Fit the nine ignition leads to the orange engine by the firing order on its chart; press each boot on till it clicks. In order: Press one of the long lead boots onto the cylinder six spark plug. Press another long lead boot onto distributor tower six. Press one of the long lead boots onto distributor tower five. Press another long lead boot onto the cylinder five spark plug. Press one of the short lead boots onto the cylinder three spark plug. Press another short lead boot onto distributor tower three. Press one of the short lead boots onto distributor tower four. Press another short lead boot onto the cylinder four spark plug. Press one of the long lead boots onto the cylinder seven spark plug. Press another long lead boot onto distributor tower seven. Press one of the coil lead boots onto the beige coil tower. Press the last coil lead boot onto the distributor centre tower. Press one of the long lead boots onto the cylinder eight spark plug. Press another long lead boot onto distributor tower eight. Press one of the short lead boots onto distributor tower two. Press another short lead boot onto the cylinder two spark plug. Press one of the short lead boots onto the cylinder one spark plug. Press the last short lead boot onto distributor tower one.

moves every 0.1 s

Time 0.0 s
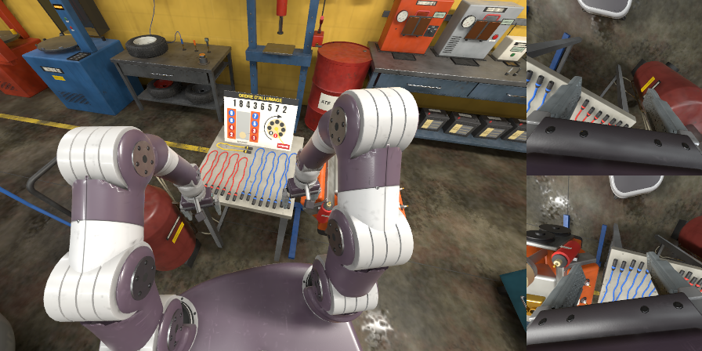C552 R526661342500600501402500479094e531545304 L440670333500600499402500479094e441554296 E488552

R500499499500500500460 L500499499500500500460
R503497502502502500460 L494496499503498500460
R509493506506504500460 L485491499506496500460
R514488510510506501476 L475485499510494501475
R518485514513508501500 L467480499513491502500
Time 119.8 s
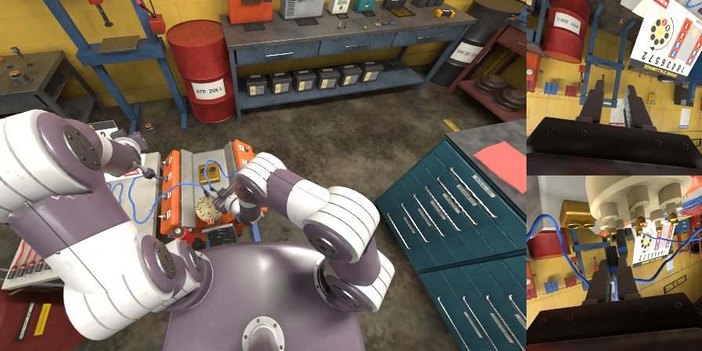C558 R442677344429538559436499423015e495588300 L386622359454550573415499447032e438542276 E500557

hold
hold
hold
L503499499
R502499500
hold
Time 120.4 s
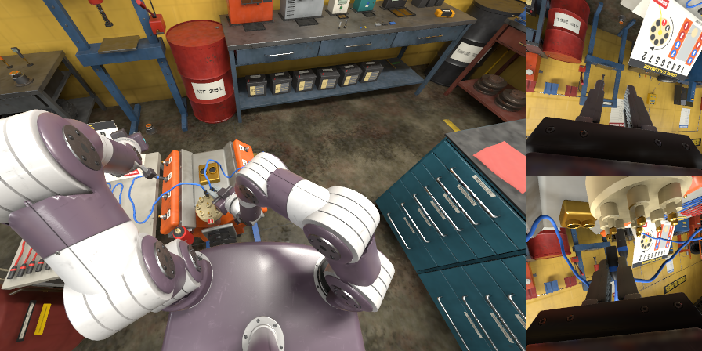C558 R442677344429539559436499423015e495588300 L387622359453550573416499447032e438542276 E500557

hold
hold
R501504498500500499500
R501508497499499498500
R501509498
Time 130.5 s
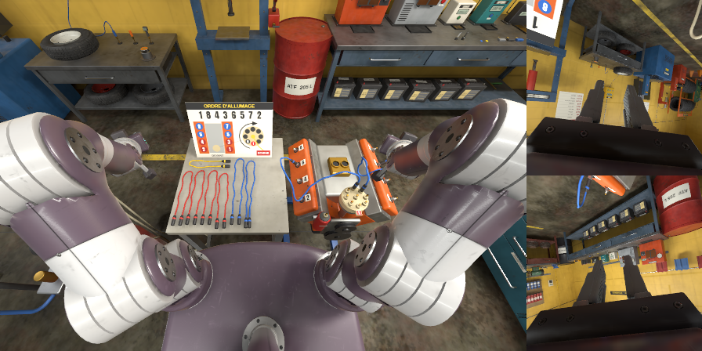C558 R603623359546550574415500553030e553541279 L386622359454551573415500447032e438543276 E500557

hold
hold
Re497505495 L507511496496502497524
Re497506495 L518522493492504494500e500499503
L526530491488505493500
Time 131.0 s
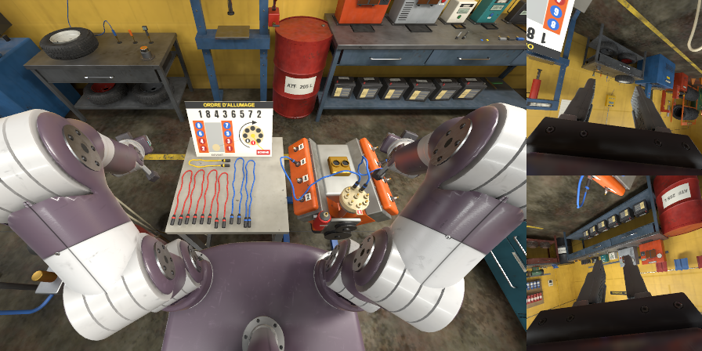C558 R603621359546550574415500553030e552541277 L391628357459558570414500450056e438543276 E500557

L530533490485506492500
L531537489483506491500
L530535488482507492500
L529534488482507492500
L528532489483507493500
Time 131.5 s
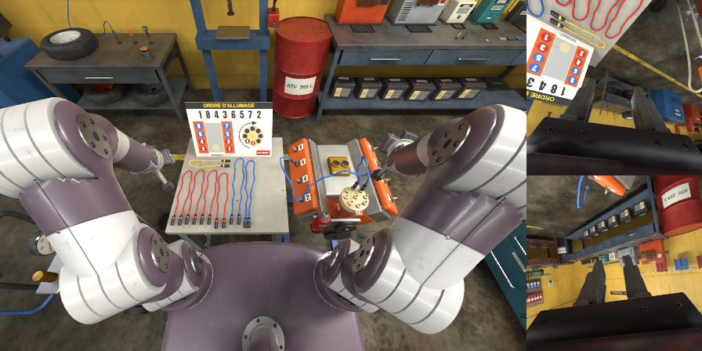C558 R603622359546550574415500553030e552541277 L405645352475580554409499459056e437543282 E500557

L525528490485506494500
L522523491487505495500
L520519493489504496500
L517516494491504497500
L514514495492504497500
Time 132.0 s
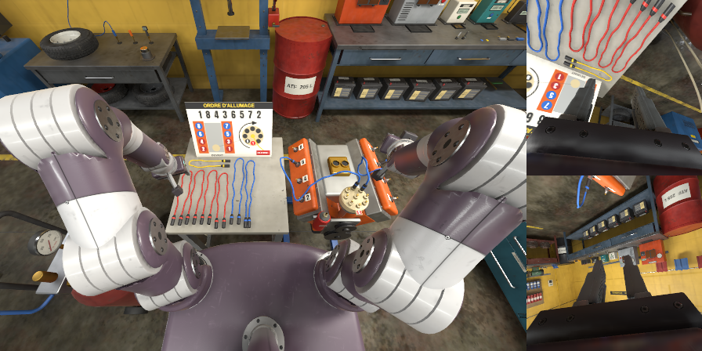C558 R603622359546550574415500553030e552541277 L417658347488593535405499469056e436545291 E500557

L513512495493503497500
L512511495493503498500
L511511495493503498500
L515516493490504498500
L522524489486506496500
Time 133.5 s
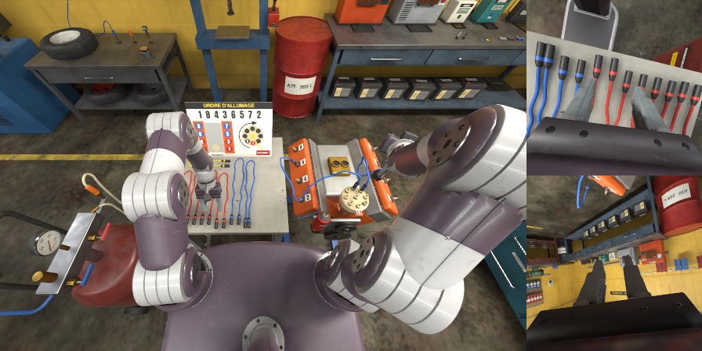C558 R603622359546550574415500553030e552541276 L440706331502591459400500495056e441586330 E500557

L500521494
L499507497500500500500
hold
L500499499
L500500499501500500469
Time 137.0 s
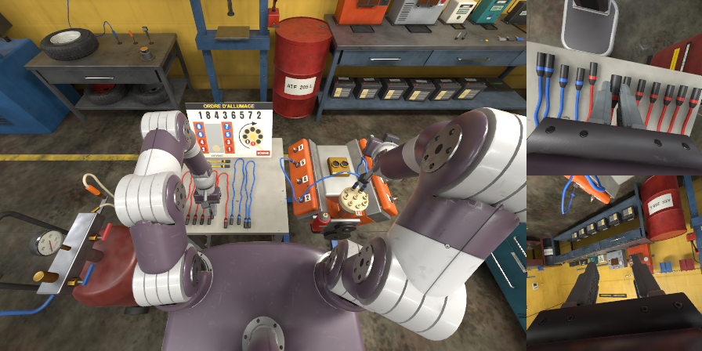C558 R588624360537551578410500543050e549541276 L439701329501595469400501500014e441580326 E500557

R466503502500491501500 L496455524517508499500
R466504502500491500500 L496455523517508500500
R466504503499491500500 L496454523518508500500
R465503503499490501500 L496454523518509501500
R465503502500490501500 L495454522517508502500
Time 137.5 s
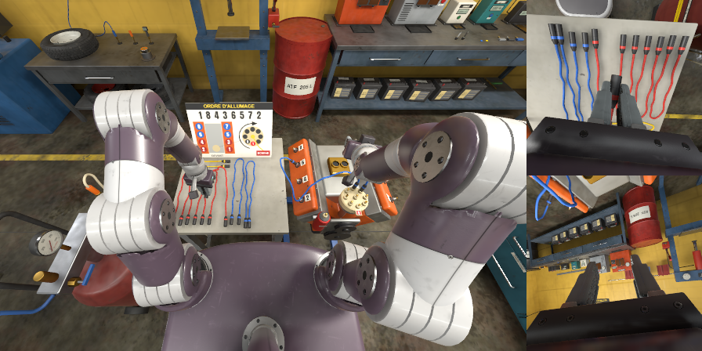C558 R571627362524552582404500528050e546541275 L437677342499600501401499515014e442558310 E500557

R466503502500490501500 L495453521517508502500
R466504502499490500500 L495452519517508503500
R466504501499490500500 L495452518517508504500
R466504501500490501500 L495451518518508505500
R466504502500490501500 L495451517517508505500
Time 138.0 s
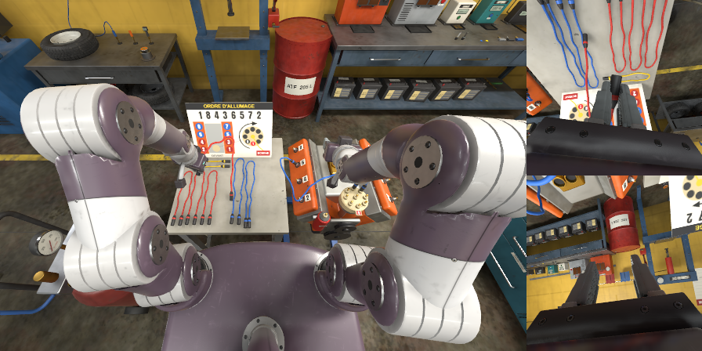C558 R555629363512553584401500513050e543541276 L435655352496596529404488527014e443544290 E500557

R466504502499490500500 L494451516517507506500
R466503502499490500500 L494450515517506506500
R465503501499490501500 L494449513517506507500
R465503501500490501500 L494448513517506508500
R466504501500490500500 L494449513517506508500
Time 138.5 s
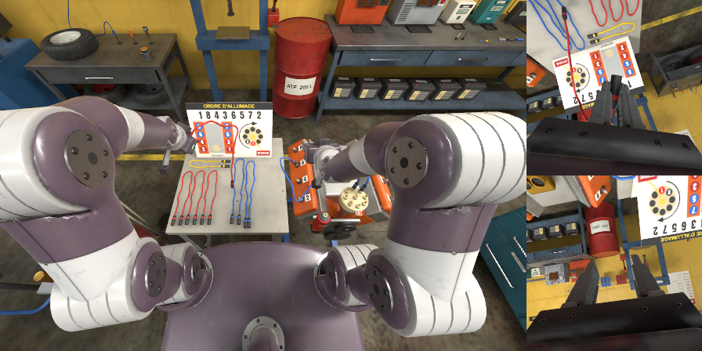C558 R535631365496554584400500495050e540542278 L431625361490579561412465532014e446537272 E500557

R469503502499490500500 L494449513517505509500
R472503502499491500500 L494448513517505509500
R478502501500493500500 L494448512517505509500
R483501500500495501500 L494448512517504510500
R490500500500497501500 L494449511516504510500
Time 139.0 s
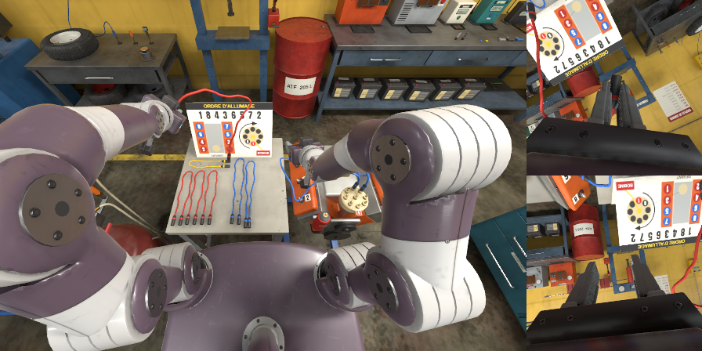C558 R522633366485555582402500482050e538543281 L428599368485555582423441525014e448536259 E500557

L494449511516503511500
L495456509514502509500
L496465507511501507500
L498478504507501505500
hold
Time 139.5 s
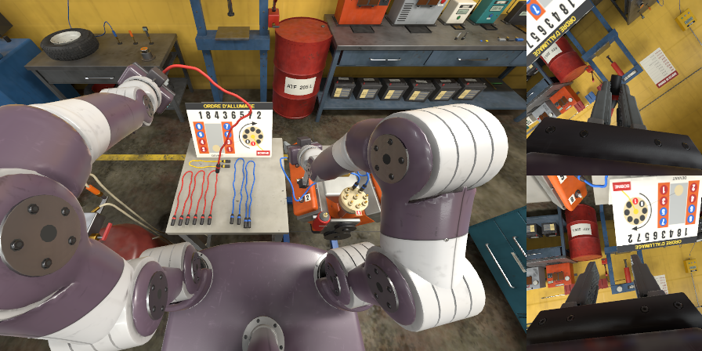C558 R521633366484555582402500480050e538543282 L426578373482534593434426514014e448535255 E500557

L500498499501500500500
hold
L501500499
hold
hold
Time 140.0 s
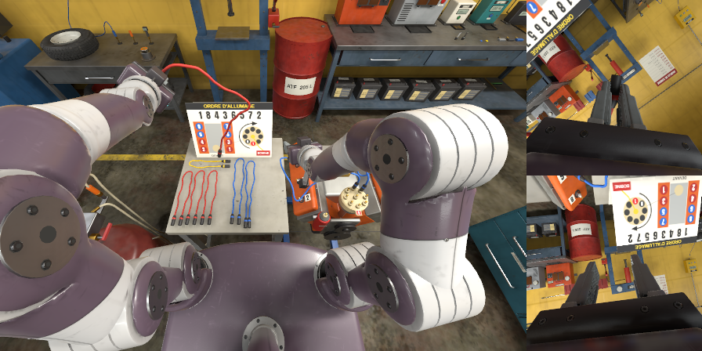C558 R521633366484555582402500480050e538543282 L426578373482533593434426513014e448535255 E500557

hold
hold
hold
L501499499
hold
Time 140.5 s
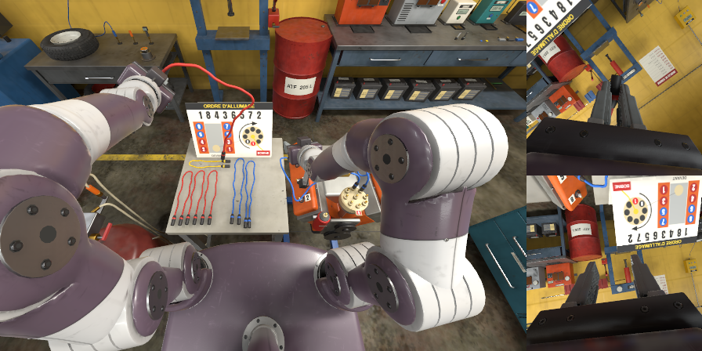C558 R521633366484555582402500480050e538543282 L426578373482533593434426514014e448535255 E500557

hold
hold
hold
hold
hold
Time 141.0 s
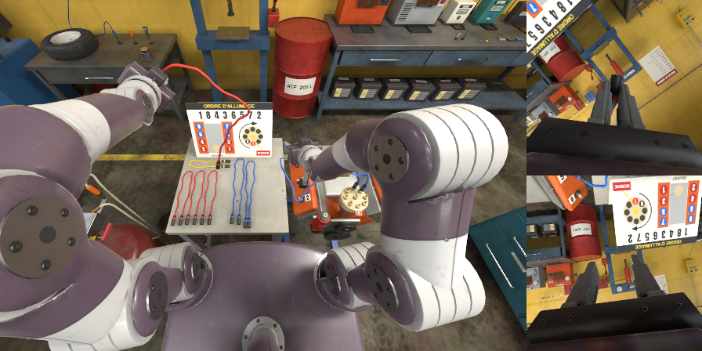C558 R521633366484555582402500480050e538543282 L426578373482533593434426514014e448535255 E500557

hold
hold
hold
hold
hold
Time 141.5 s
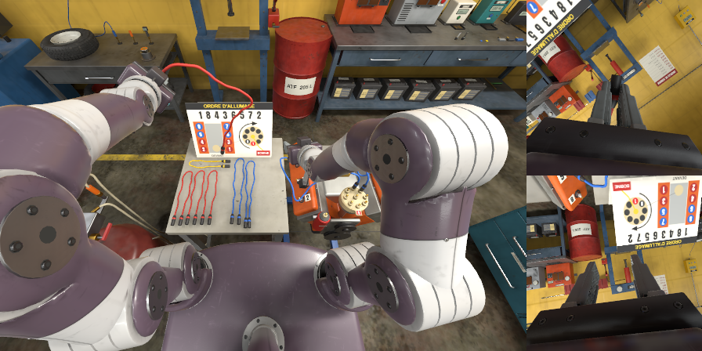C558 R521633366484555582402500480050e538543282 L426578373482533593434426514014e448535255 E500557

hold
hold
hold
hold
hold
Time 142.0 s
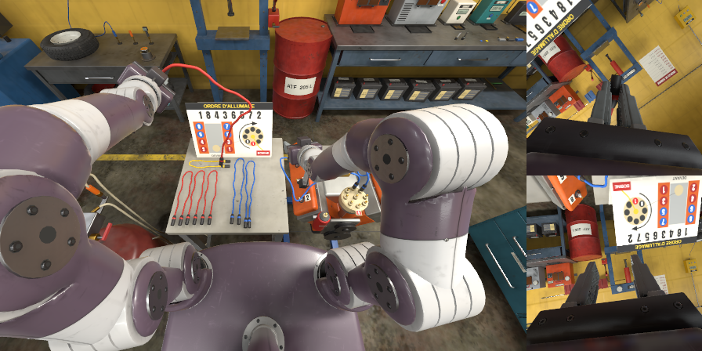C558 R521633366484555582402500480050e538543282 L426578373482533593434426514014e448535255 E500557

hold
hold
hold
hold
hold
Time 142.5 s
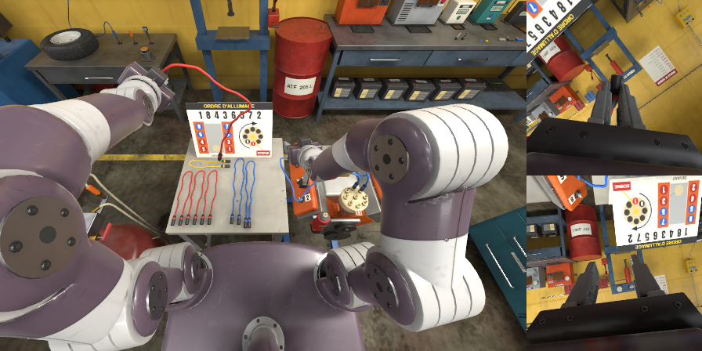C558 R521633366484555582402500480050e538543282 L426578373482533593434426514014e448535255 E500557

hold
hold
hold
hold
hold
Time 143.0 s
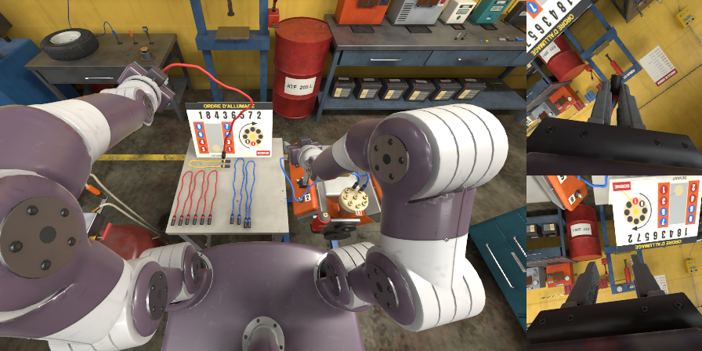C558 R521633366484555582402500480050e538543282 L426578373482533593434426514014e448535255 E500557

hold
hold
hold
hold
hold
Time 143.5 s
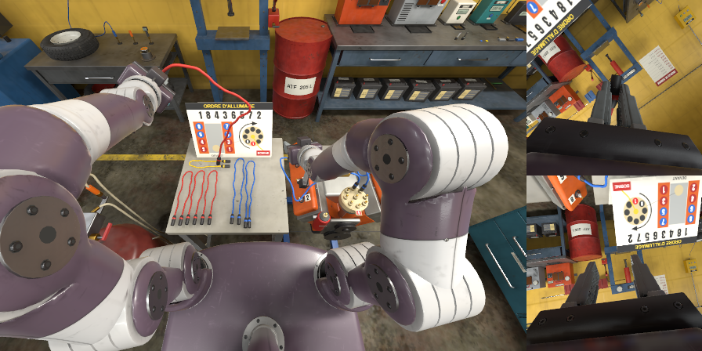C558 R521633366484555582402500480050e538543282 L426578373482533593434426514014e448535255 E500557

hold
hold
hold
hold
hold
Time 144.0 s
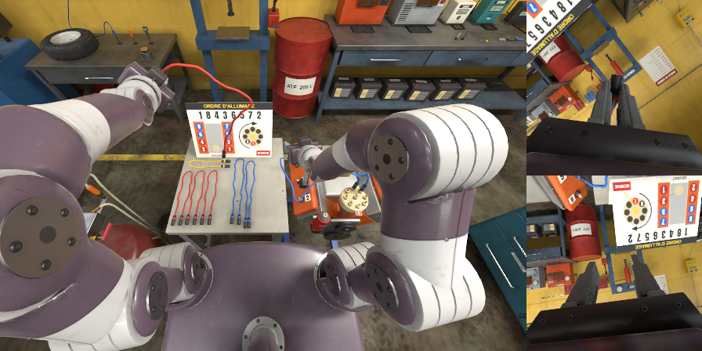C558 R521633366484555582402500480050e538543282 L426578373482533593434426514014e448535255 E500557

hold
hold
hold
hold
hold
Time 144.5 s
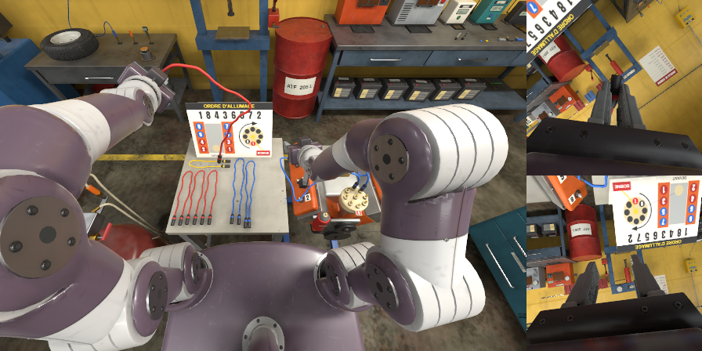C558 R521633366484555582402500480050e538543282 L426578373482533593434426514014e448535255 E500557

hold
hold
hold
hold
hold
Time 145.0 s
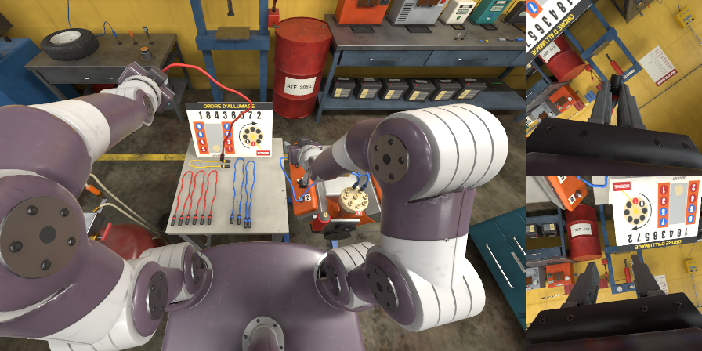C558 R521633366484555582402500480050e538543282 L426578373482533593434426514014e448535255 E500557

hold
hold
hold
hold
hold
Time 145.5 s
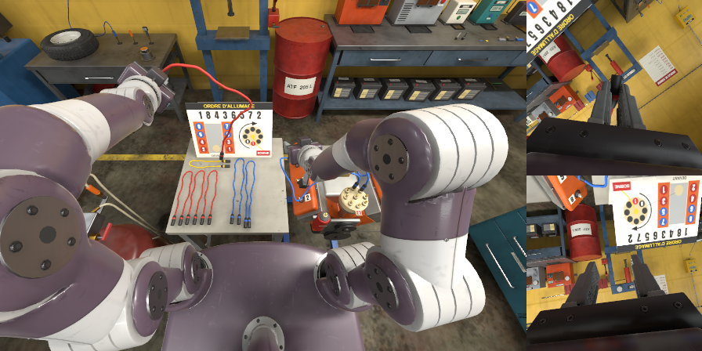C558 R521633366484555582402500480050e538543282 L426578373482533593434426514014e448535255 E500557

hold
hold
hold
hold
hold
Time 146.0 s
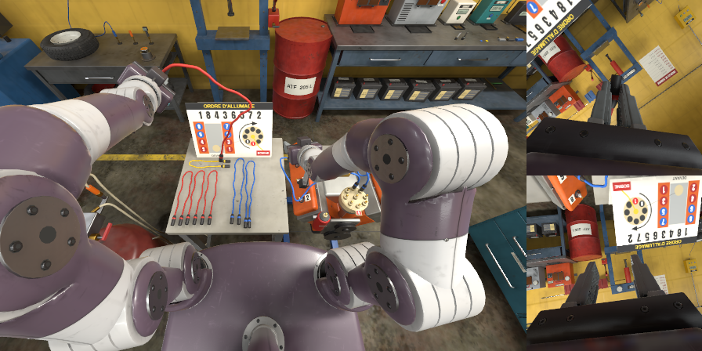C558 R521633366484555582402500480050e538543282 L426578373482533593434426514014e448535255 E500557

hold
hold
hold
hold
hold
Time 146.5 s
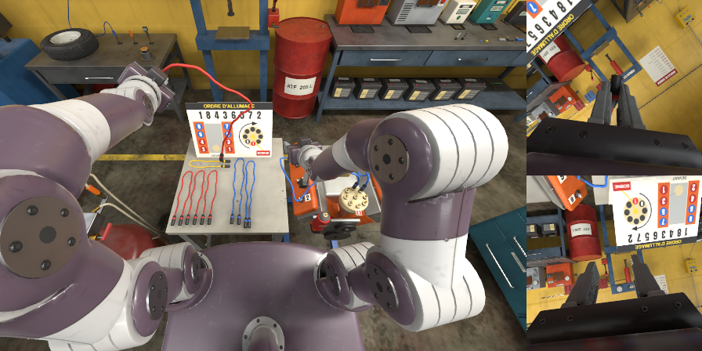C558 R521633366484555582402500480050e538543282 L426578373482533593434426514014e448535255 E500557

hold
R485504499499496501500 Le500506498
R469509499499492502500e492506510 Le500507498
R456512499498488503500e487507518
R447514499498486504500
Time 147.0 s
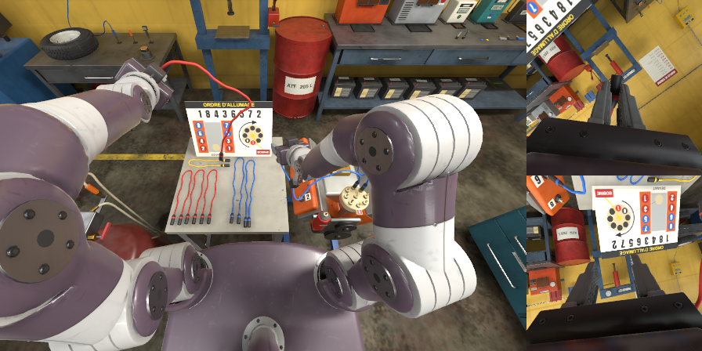C558 R507635366472556578405496469050e534544285 L426576373482533593434426513014e448535255 E500557

R443516499497486505500
R443516498497486505500 L501500500
R444516497497486505500
R445516496496486505500
R446516496496487504500
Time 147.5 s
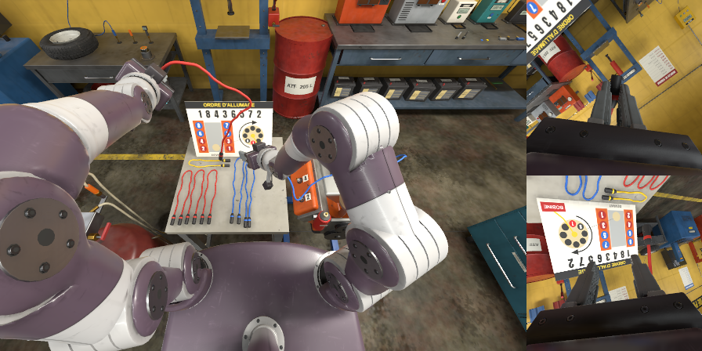C558 R480644365452557567415488449050e524551296 L426576373482533593434426513014e449535255 E500557

R448515497496488504500
R456512497497490503500
R468509497498493502500
R483504497499496502500
R495501498
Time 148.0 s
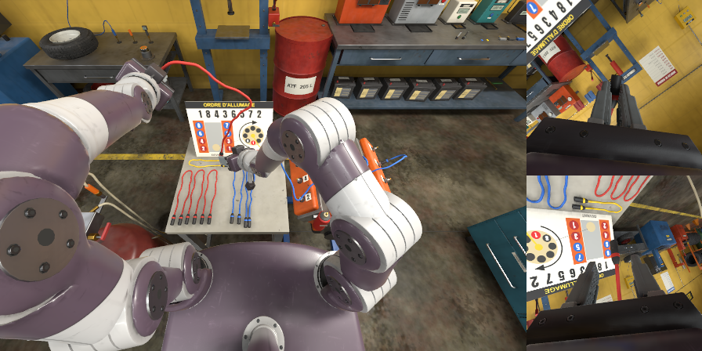C558 R460650364441558556423482438050e515557301 L426577373482533593434426514014e449535254 E500557

hold
hold
hold
hold
hold
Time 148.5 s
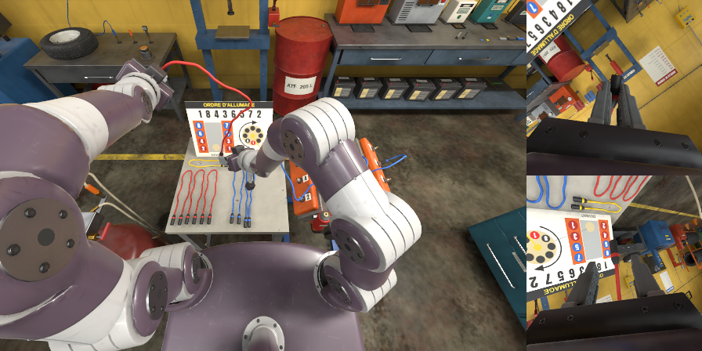C558 R460650364440557556424481438050e515558302 L426577373482533593434426514014e449535255 E500557

hold
hold
R494505505501500501500
R487512511502500501500
R485515513
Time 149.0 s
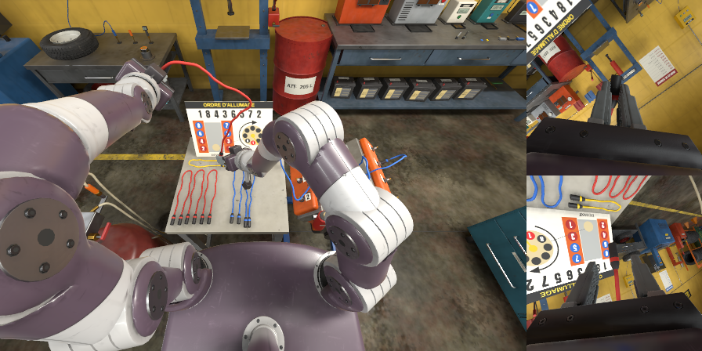C558 R456653368440556557424482438050e512561305 L426576373482533593434426513014e449535255 E500557

R486513512501501501500
R489510510
R492507508
R496504504
hold
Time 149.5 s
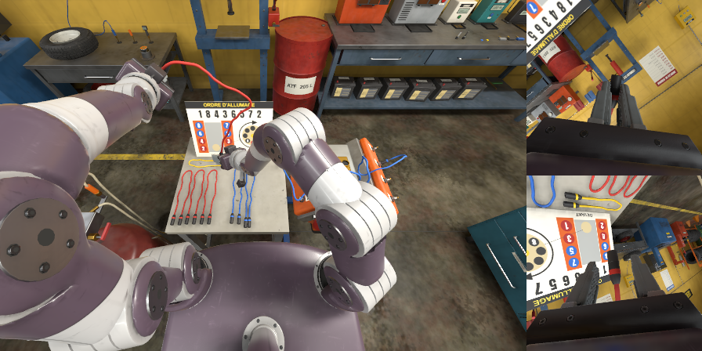C558 R451658372440555558423481438050e508568308 L426577373482533593434426514014e449535254 E500557

hold
hold
R501499498500500500460
R501499499500500500460
R501499499500500500460
hold
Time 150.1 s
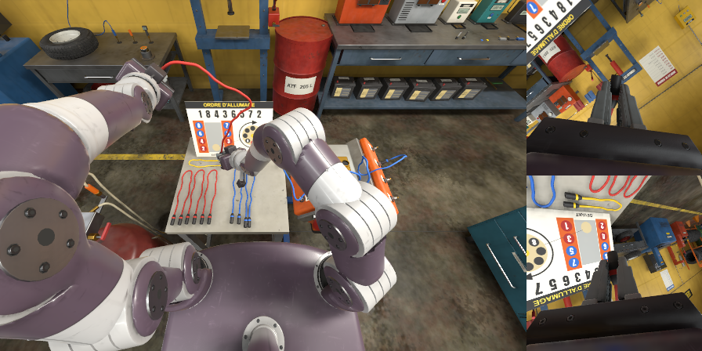C558 R451658372440555558423481438015e508568309 L426577373482533593434426514014e449535255 E500557

hold
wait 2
R515493498499502497500 L507506497498500495500
R530487496497505494500 L512515496496499491500
R544483495495508491500 L518523495494499487500
R552480495493510489500 L522527494492499485500
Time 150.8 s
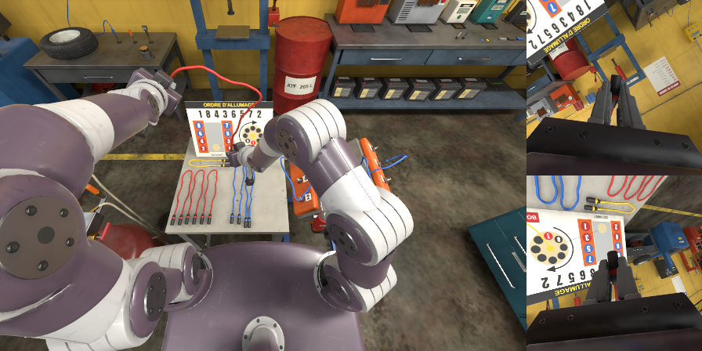C558 R462654371448562559419485444015e513560305 L430583372485539591426435516014e449535255 E500557

R555478494492511488500 L523529494491498484500
R555478494492512488500 L523530494491498484500
R554479494491511489500 L522530495491497485500
R555479494490510490500 L522531494490497485500
R555478494489510492500 L523530494490496485500
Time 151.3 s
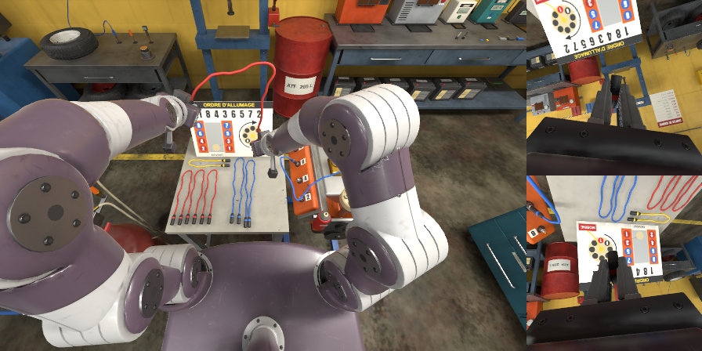C558 R490643368472578556408495462015e526547294 L440599370495557582410462520014e448535260 E500557

R554478494489509493500 L524530494489496486500
R555478494488509494500 L524529494489495487500
R555478494488510494500 L524531493488494488500
R555478493487511495500 L524531493488493489500
R552478493488511495500 L522530494488493489500
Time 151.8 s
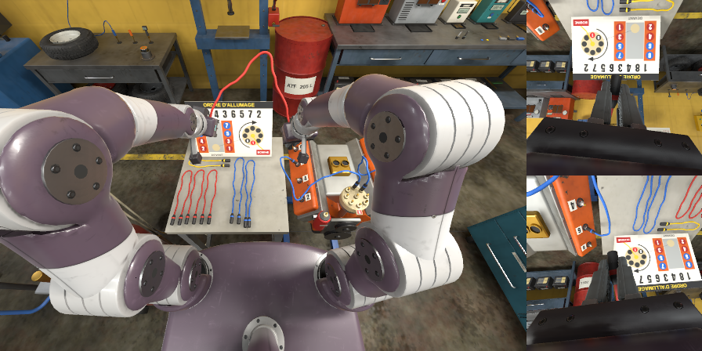C558 R520631365490591539402498481015e536540286 L452618366503574567402490515014e448535270 E500557

R543481493490510496500 L519525494491494491500
R533485494492507497500 L515519495493495493500
R519491496495504498500 L509510496496497496500
hold
hold
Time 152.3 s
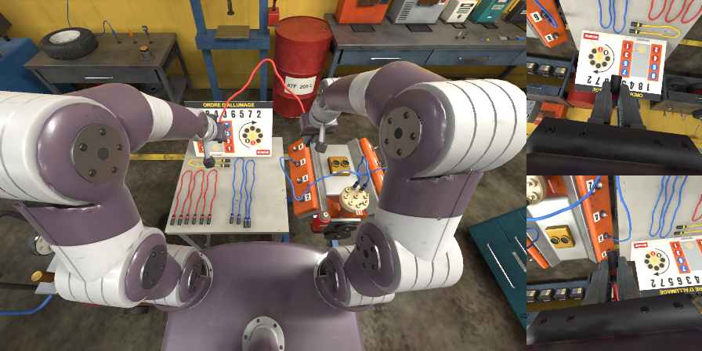C558 R532626363497595531401500489015e539538284 L457625365505580560400500509014e449536276 E500557

hold
hold
hold
R500499498 L499499498
hold
hold
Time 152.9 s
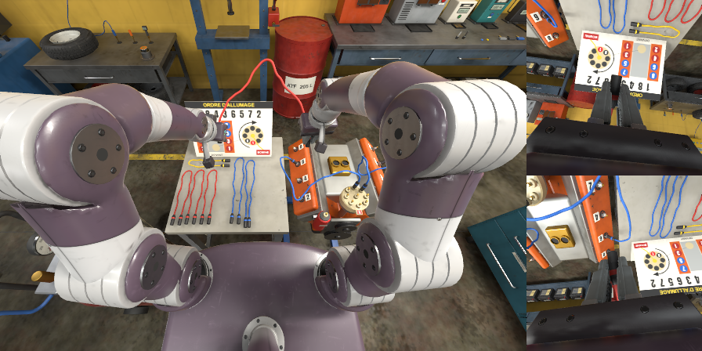C558 R531626363497595531401500489015e539538284 L457625365505580560400500509014e449536275 E500557

hold
hold
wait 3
B500496500
B500487500
B500477500
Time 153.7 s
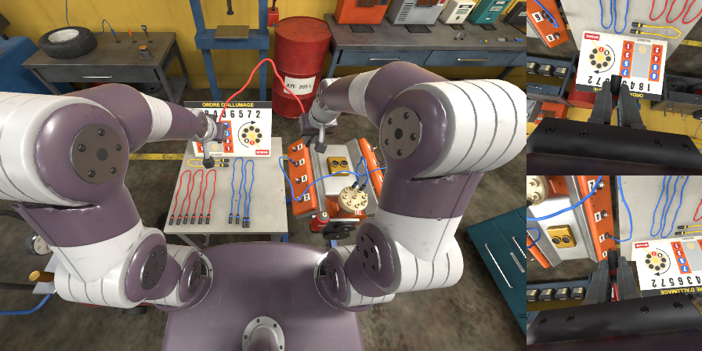C558 R532626363497595531401501490015e540538284 L458625365506580560400500509014e450536276 E500557

B500467500
B499458500
L505498499 B499449500
B500443500
B500438501
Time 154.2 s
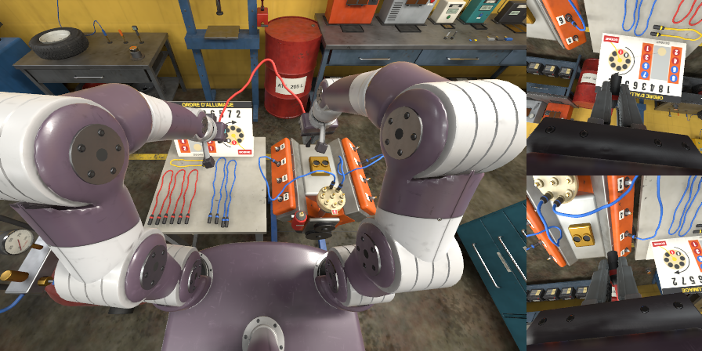C558 R532626363497595531401500490015e537538285 L457624365505580560400500509014e446536276 E500557

B499434501
B499431500
B500431500
B500432500
B499434500
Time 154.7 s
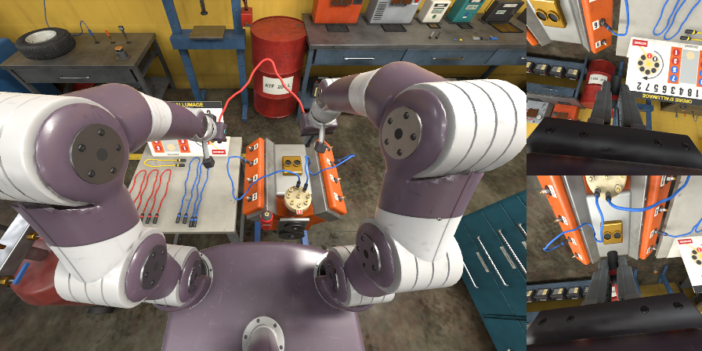C558 R531626363497595531401500489015e535538284 L457624365505580560400500509014e445536276 E500557

B499437500
B500442501
B500449501
B500458500
B500467500
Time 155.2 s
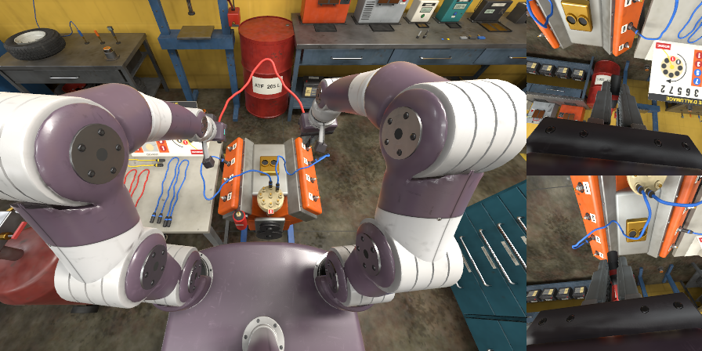C558 R531626363496595531401500489015e536538284 L456624365505580560400499509014e445536275 E500557

B500476500
B499486500
hold
hold
hold
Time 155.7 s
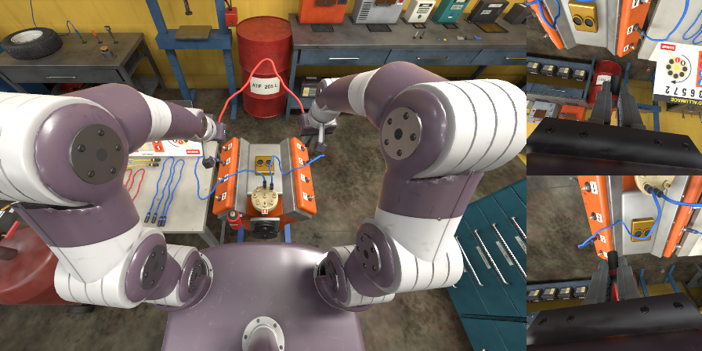C558 R531626363497595531401500489015e539538285 L457624365505580560400500509014e449536276 E500557

hold
hold
hold
hold
hold
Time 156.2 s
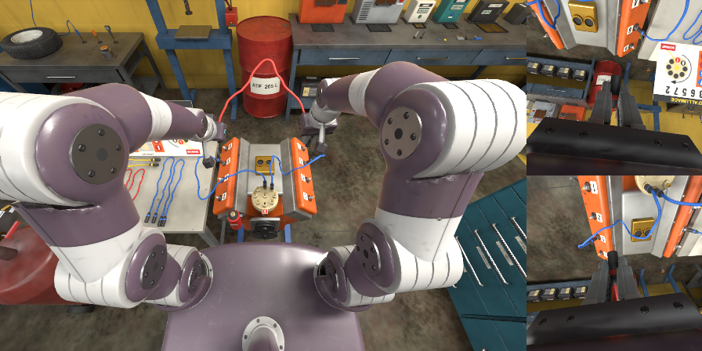C558 R531626363497595531401500490015e539538284 L457624365505580560400500509014e449536275 E500557

hold
hold
hold
R508501499500501500500 L515503498500505501500
R516503500501502499500 L530508497500510503500
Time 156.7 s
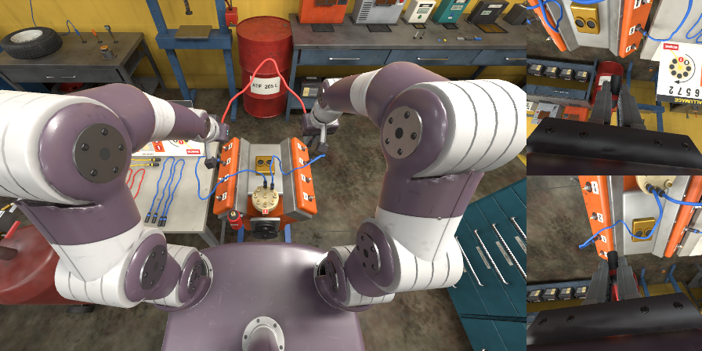C558 R534626363497595531400500490015e540538285 L461626365507580560401499514014e450536276 E500557

R524505501501503499500 L543511497500515505500
R530506502501504498500 L552513497500518505500
R533507502501504498500 L557515496500519505500
R534508503502504498500 L558517495500519505500
R535508502502504497500 L558517494500519505500
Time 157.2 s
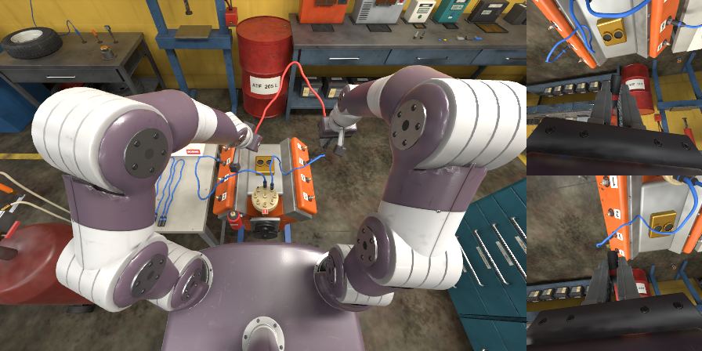C558 R550630365501594533400503497015e543540287 L487633364516582555411488544014e456540282 E500557

R535507502501504497500 L558516494500519505500
R534507502501504497500 L557516495501519505500
R534508502501504497500 L557517495501518505500
R534508502501504497500 L556517495501517505500
R534507502501504497500 L556516496502517504500
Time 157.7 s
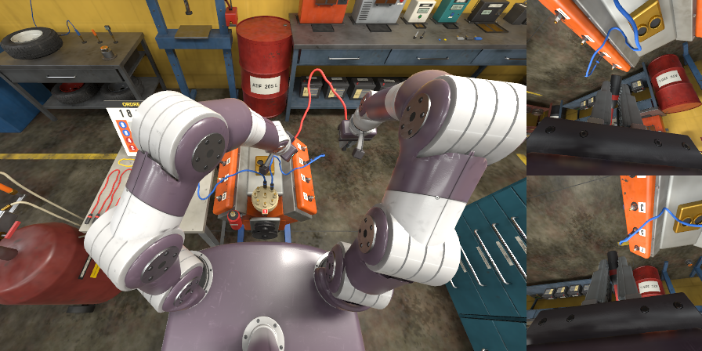C558 R568635367508594534400507504015e549542291 L517642363524583550431479569014e469548291 E500557

R534507502501503497500 L556516496502517504500
R534507502501503497500 L554518496502516505500
R534507502501503497500 L550523498502514505500
R533507502501503497500 L546529501503513505500
R533508503501502497500 L538538505503511505500
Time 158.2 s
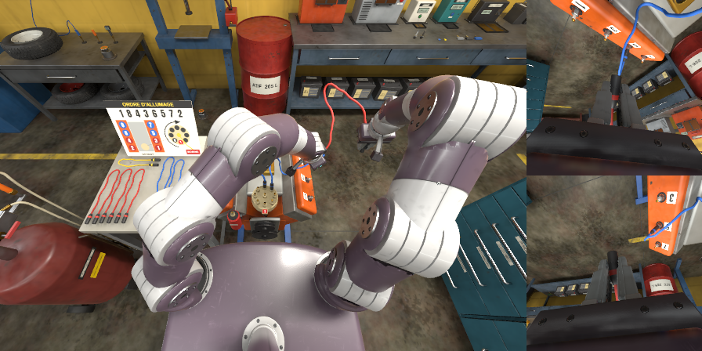C558 R586640368513593534401511509015e555545296 L543655363528585545453471583014e487560299 E500557

R533507502500502497500 L529545509503509504500
R533507502500502496500 L523548511502508504500
R533507503 L519549511502506504500
R533507503501502497500 L518550512502504503500
R533507502501502497500 L517551513502503501500
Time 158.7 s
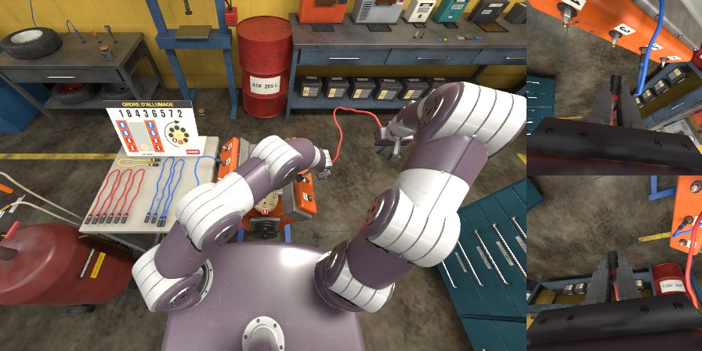C558 R604644370519592534402515512015e564551301 L555682370526586544465466587014e500584308 E500557

R530506501500501497500 L515550515
R526505501500501497500 L512548517501500499500
R520503501500501497500 L508539516501499499500
R514502501 L505529513
R507500499 L502514507
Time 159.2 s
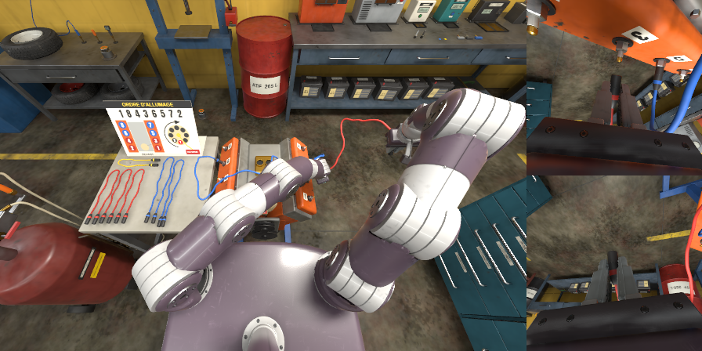C558 R616647371522592533403519513015e570555303 L560703377526586544465466587014e504610313 E500557

L499504501
hold
R498499499
hold
hold
